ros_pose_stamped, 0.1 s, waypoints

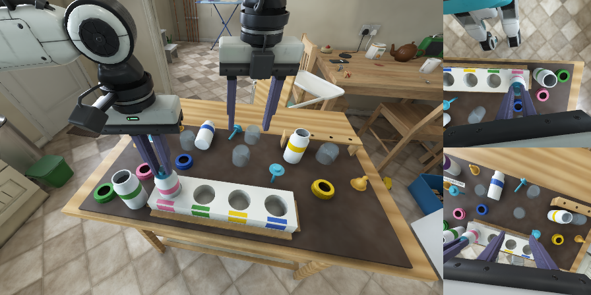R 460 -60 1068, 0 0 -100, 0 -100 0, 67. L 387 134 1002, 0 0 -100, -2 100 0, 17. Base. Head 0 46. Camera 151 0 1309, 70 0 -72, 0 -100 0
right_pose: {position: {x: 0.4602, y: -0.0600, z: 1.0683}, orientation: {x: -1.000, y: 0.000, z: -0.002, w: 0.001}}
right_gripper: {position: 0.0665}
left_pose: {position: {x: 0.3873, y: 0.1339, z: 1.0019}, orientation: {x: 0.008, y: -1.000, z: 0.002, w: 0.001}}
left_gripper: {position: 0.0171}
base: {forward: 0.0000, left: 0.0000, turn_left: 0.000}
head: {pan: 0.002, tilt: 0.798}

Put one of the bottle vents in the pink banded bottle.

right_pose: {position: {x: 0.4602, y: -0.0597, z: 1.0683}, orientation: {x: -1.000, y: 0.000, z: -0.001, w: 0.001}}
left_pose: {position: {x: 0.3874, y: 0.1339, z: 1.0021}, orientation: {x: 0.001, y: -1.000, z: 0.003, w: -0.001}}
left_gripper: {position: 0.0093}
base: {forward: 0.0002, left: 0.0000, turn_left: 0.000}
head: {pan: 0.005, tilt: 0.797}
